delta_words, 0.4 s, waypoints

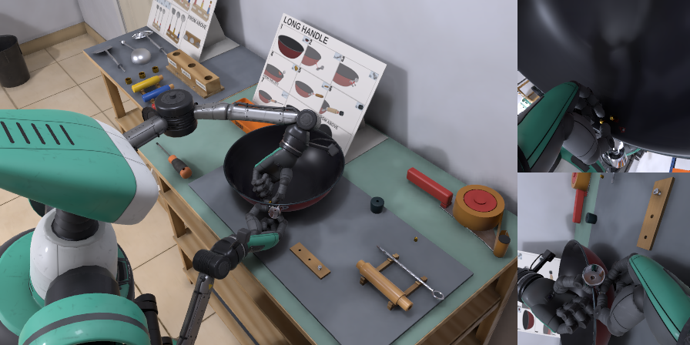R -44 870 813, 15 -8 99, 82 57 -7, 0, tips 18 36 107, 20 55 109, 7 45 62, -11 43 56, -22 42 51. L -44 866 813, -26 37 -89, 63 -64 -45, 3, tips 18 -33 107, 18 -60 108, 7 -43 72, -10 -41 64, -21 -39 57. Base. Camera 952, -5 68 73, 100 8 0

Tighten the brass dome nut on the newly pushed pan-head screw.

R right 0 tipaway 0t501508495i501491495m500500500r501500501l501500500 L right 0 tipaway 0 close 3t500496500i501505501m500500502r500501502l500500502 B500500500
